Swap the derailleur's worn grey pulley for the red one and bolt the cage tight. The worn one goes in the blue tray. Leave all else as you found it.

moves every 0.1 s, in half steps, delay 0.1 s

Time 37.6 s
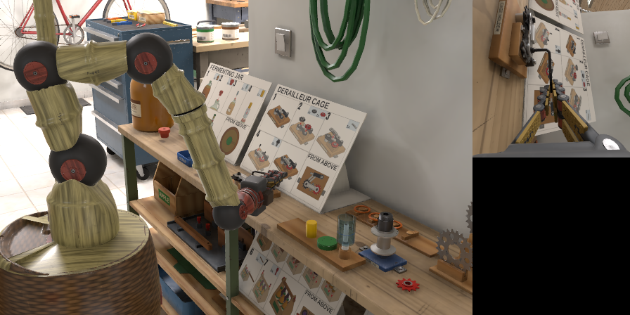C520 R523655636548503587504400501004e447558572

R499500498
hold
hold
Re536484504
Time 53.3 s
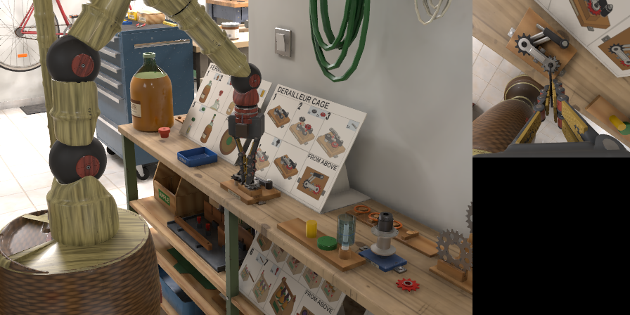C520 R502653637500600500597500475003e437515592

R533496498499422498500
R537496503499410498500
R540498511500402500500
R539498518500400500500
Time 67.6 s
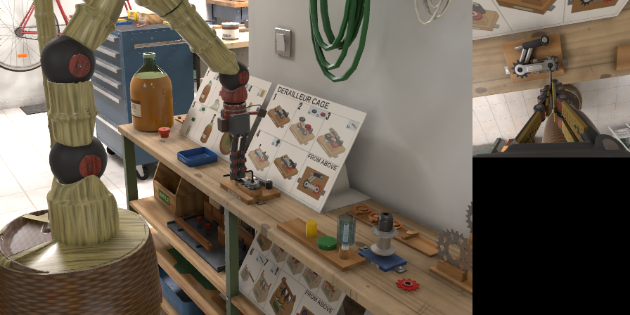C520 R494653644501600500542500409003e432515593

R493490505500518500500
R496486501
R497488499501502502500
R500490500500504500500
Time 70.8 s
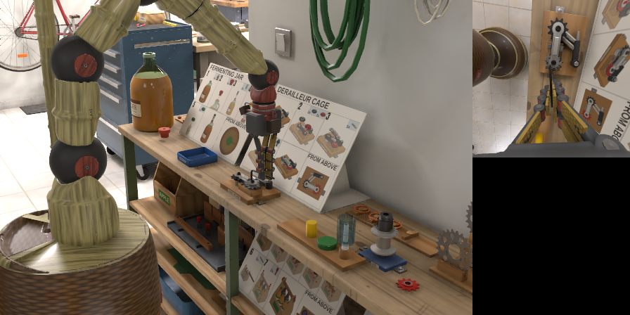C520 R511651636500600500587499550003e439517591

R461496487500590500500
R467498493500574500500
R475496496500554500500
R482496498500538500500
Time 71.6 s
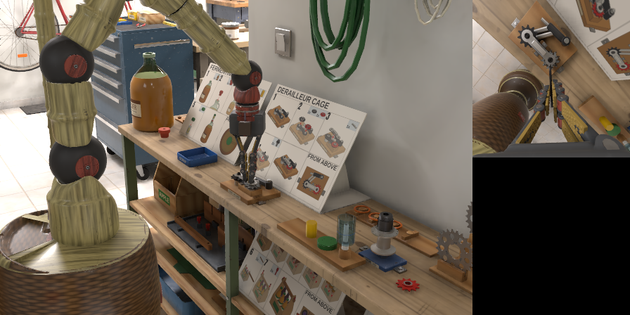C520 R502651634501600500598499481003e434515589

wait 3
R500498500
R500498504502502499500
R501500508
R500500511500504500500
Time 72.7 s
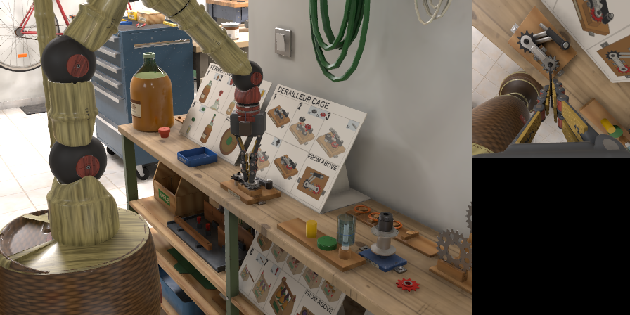C520 R502652637501600500598499478003e435516591

R497500499
R497500499
R499500498
R499500498
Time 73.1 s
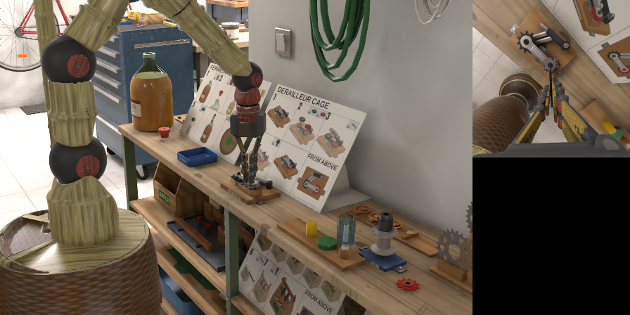C520 R502652637501600500598499478003e435516591

R499500498
Re514498508
hold
hold
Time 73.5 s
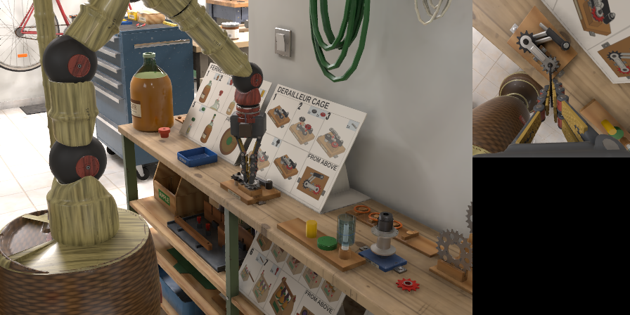C520 R502653637501600500598499478003e436515591

hold
hold
R503498497500490500500
R509498497500476500500
R518498497500456500500
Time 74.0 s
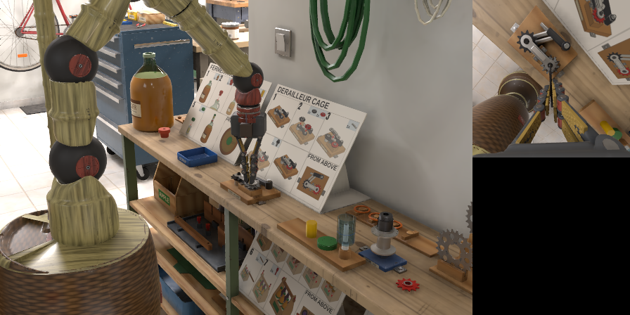C520 R503653637500600500599500486003e437516591

R525498499500440500500
R533498503500420500500
R538498509499406498500
R537498518499400498500
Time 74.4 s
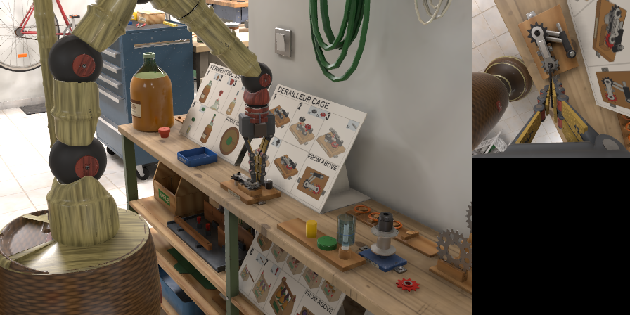C520 R510653637500600500593500537003e441517593

R534498524499398498500
R528498530500398500500
R522498537502398499500
R515498539502398499500
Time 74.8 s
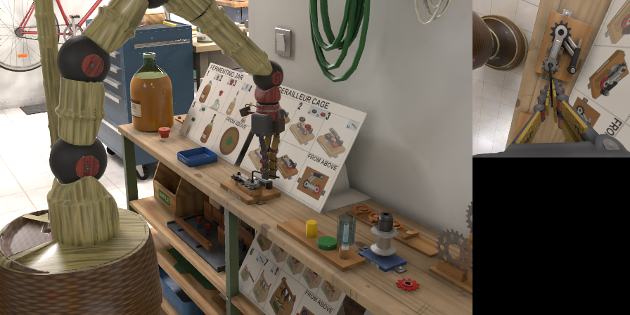C520 R517652643499600500547501588003e446520597

R507498542502398499500
R499498543502398499500
R491498544502396499500
R483498540501398502500
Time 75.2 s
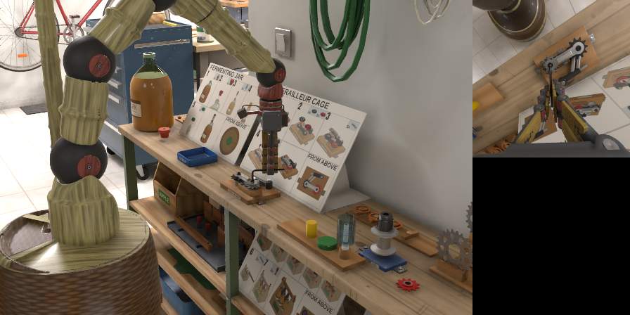C520 R518652652500600500477500597003e448522602

R476498539501398502500
R469498533501398502500
R464496528501398502500
R459496522501398502500
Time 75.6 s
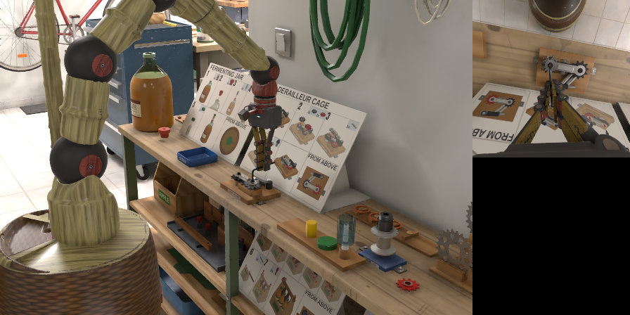C520 R513652660500600499419501559003e446522605

R454496515501398502500
R453496507501398502500
R452496498499398503500
R453496490497398503500
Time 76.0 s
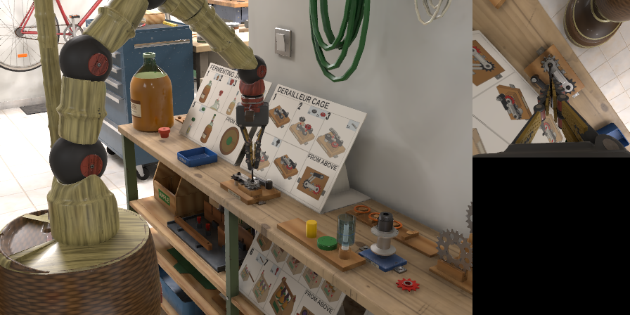C520 R504652662501600500400501491003e441521604

R455496483497398503500
R459496475499398503500
R463496469499398503500
R470496464499398503500
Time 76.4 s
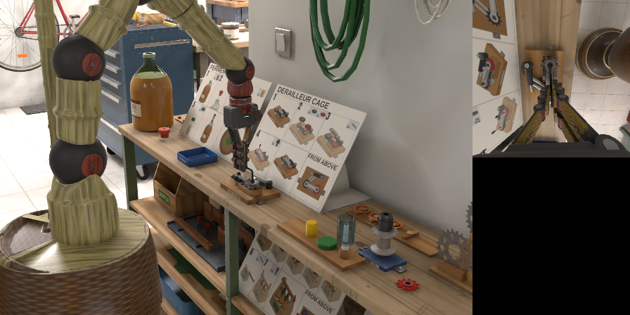C520 R496652658501600501430501428003e436518600

R477496462496400501500
R484496463496412501500
R490496467496428501500
R495496474496446501500
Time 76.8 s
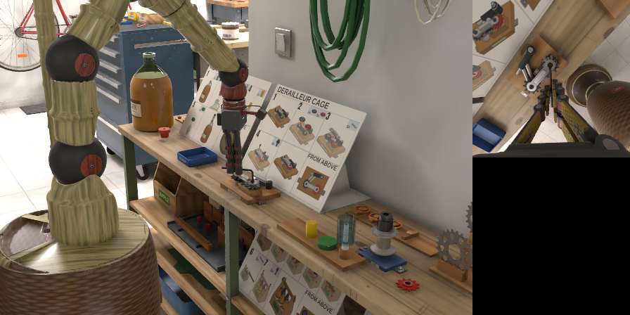C520 R492652651500600500485500401003e433516596

R497496482498462501500
hold
R498496494500494500500
hold
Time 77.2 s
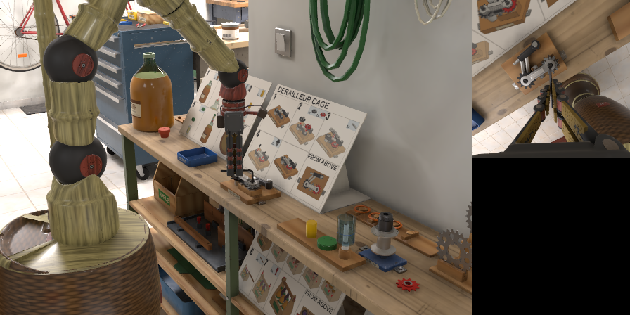C520 R492652649500600499502499400003e433516596

hold
hold
R499496503500512500500
R498496507500522500500
R498492507500518500500
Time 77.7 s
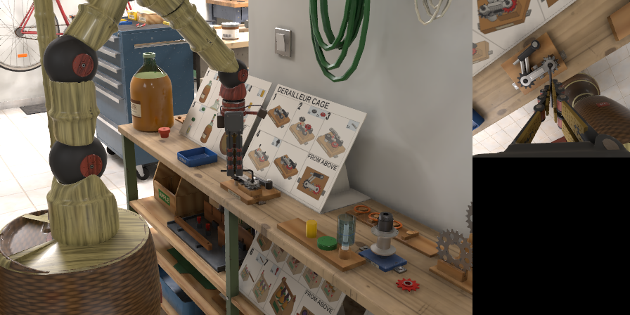C520 R492652649500600499497499400003e433516596

R498488501
R497486499
R497488499502502499500
R500492504502512499500
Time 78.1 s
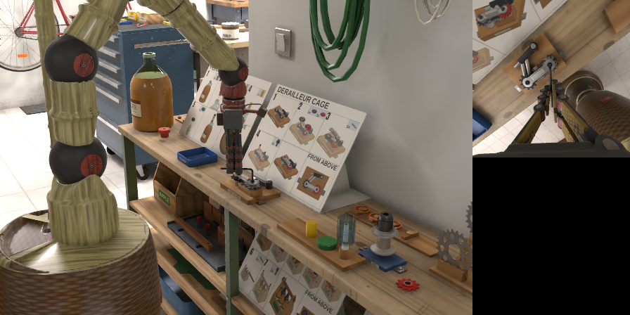C520 R492651650500600499492499400003e432515595

R502496510500524500500
R504496518500542500500
R506496523499560498500
R512496527501578497500
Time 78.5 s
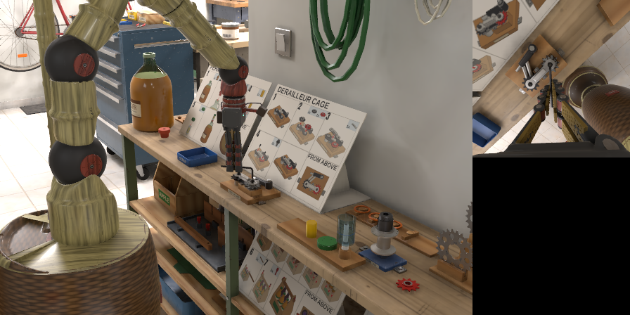C520 R493650653500600499471499404003e433516597

R520498531502594499500
R528496530502604499500
R535498525502608499500
R540496517502610499500
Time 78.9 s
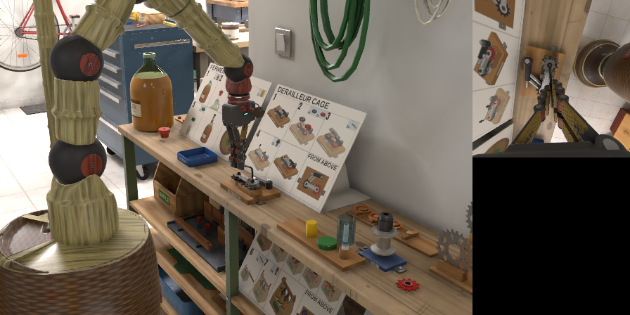C520 R497651659499600499419499442003e438519602

R543496507502612499500
R544496498501612497500
R544496492501610497500
R542496482501610497500
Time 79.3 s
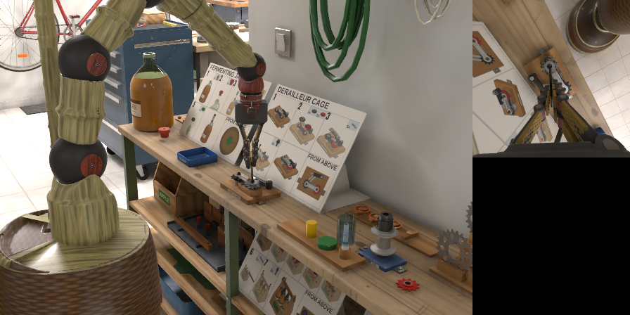C520 R506651661499600500401499515003e443521604

R540496475502610499500
R534496464500612500500
R527498458500612500500
R519498453499610498500
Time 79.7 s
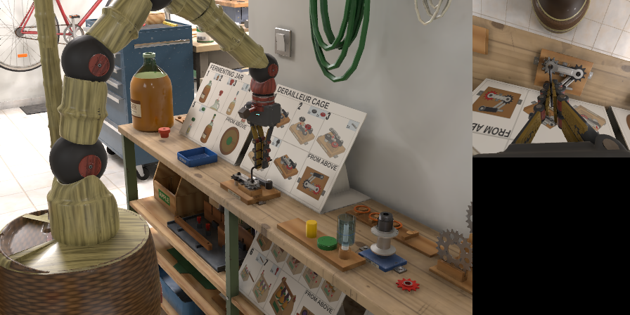C520 R514650656499600500439499580003e446522602

R510496452499610498500
R501496451500610500500
R495494451502612499500
R486496450500610500500
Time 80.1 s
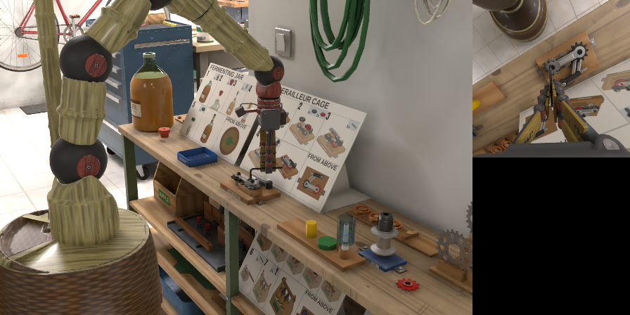C520 R516651646499600501511499599003e445520597

R476496451499610498500
R467498457500610500500
R461496465500612500500
R458496473500612500500e479484489
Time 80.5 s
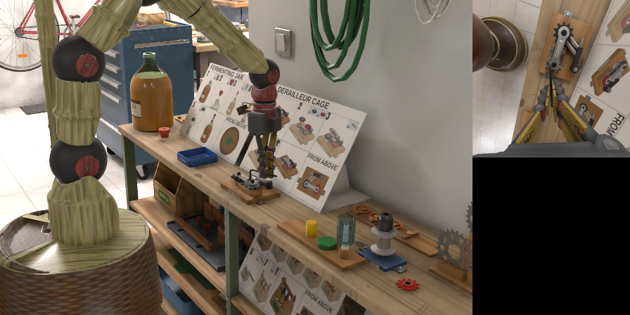C520 R512651638500600501577499564003e440517592

R454496481500610500500
R452496490500608500500
R452498497500602500500
R461496504500590500500
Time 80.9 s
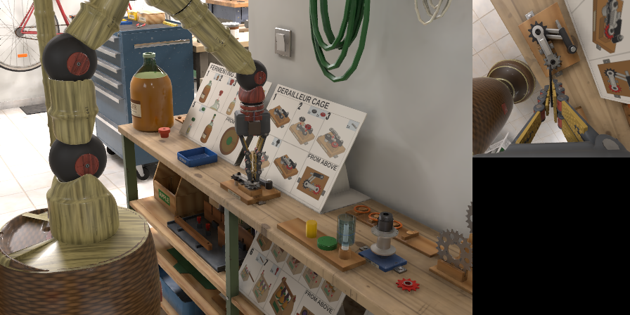C520 R503651635501600500600499493003e434514590

R469496507500574500500
R477496506501554502500
R484498504501538502500
R492496501502520499500
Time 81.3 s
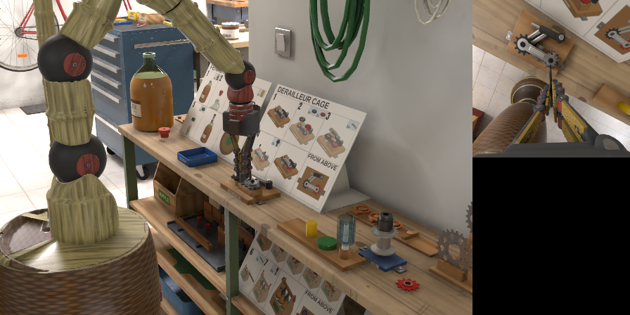C520 R497651636500600499586500449003e432513589

R496496500
R497496499
R499496498500500500500
hold
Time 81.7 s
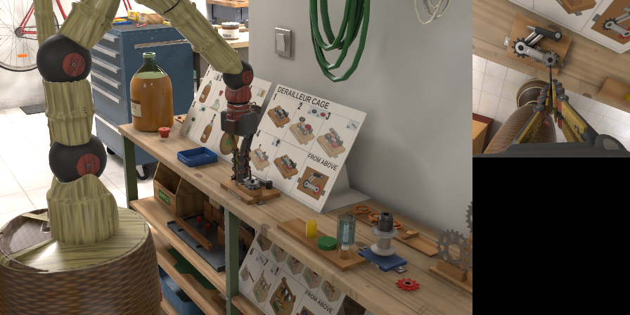C520 R496651636501600500583499444003e431513589

R499496498
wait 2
R500498500
R503498503
R507500506
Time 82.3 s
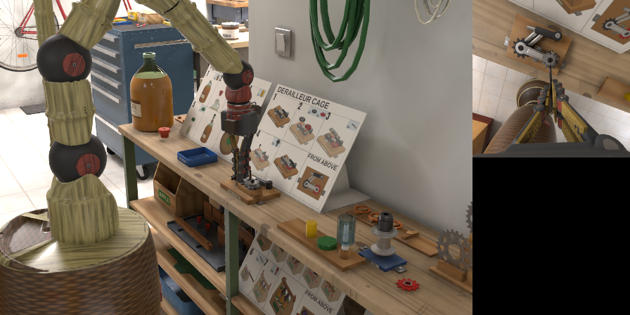C520 R496651636501600500582499443003e432513590

R507500508500498500500
R505500507
R503500503
hold
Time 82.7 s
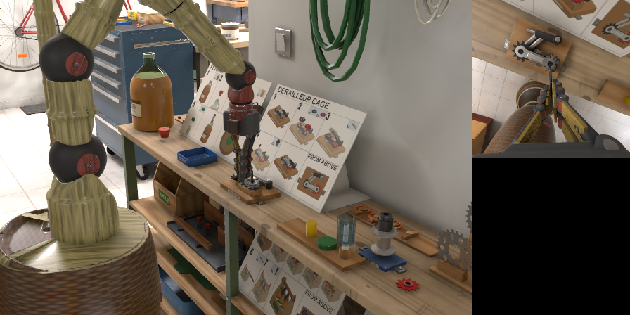C520 R498651638500600499583499444003e433514591

R499498498
R499498498
R500500500
R499500498
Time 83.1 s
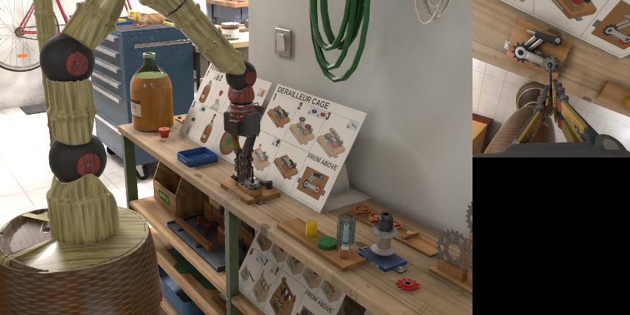C520 R498652638500600500583499444003e434514591

R499500498
R499500498
hold
hold
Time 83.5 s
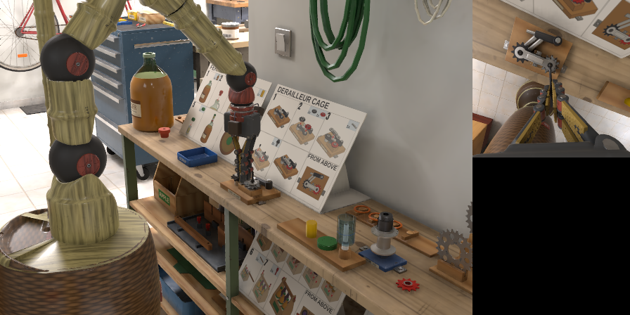C520 R498652638500600500583499444003e434515591

R499498498
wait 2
R503498497500488500500
R508498493500476500500
R515498490500458500500
R522498490500444500500
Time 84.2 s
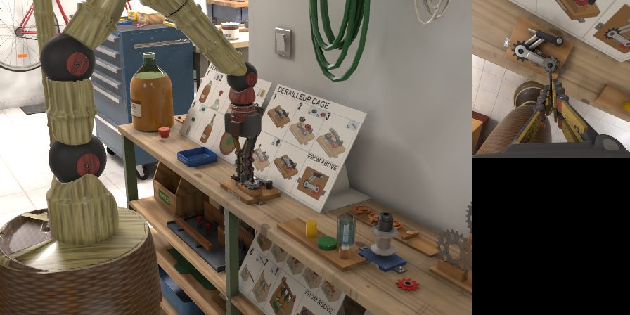C520 R499652638500600500589500454003e435515591

R531498491500424500500
R537498495499412498500
R540498500499404498500
R539498507499402498500
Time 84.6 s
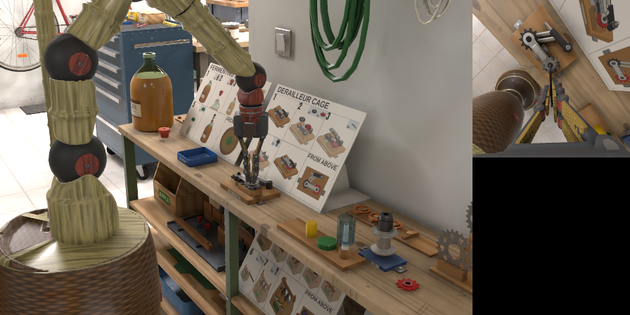C520 R506652636500600500600500506003e439516592

R537498514500402500500
R534498522500402500500
R529498527502402499500
R524498531502402499500
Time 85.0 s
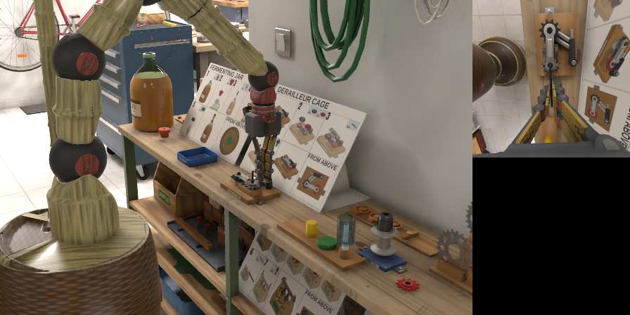C520 R514652640499600500574501568003e445519596

R518498536502404499500
R512498538502404499500
R505498541502402499500
R496496542502402499500
